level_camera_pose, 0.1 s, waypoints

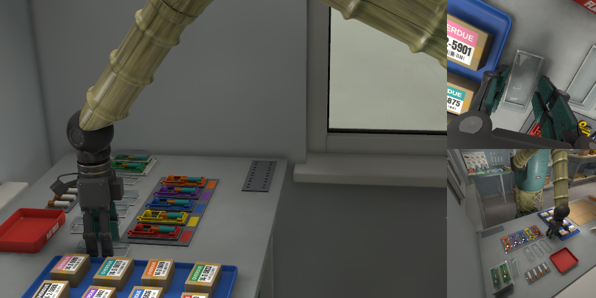R -263 627 1182, 0 100 0, 4 0 100, 49. Base. Camera 655, -1 35 94, 100 4 0
R434657545500600500504500600049 B500500500

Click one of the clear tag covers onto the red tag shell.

R434657545500600500504500600029
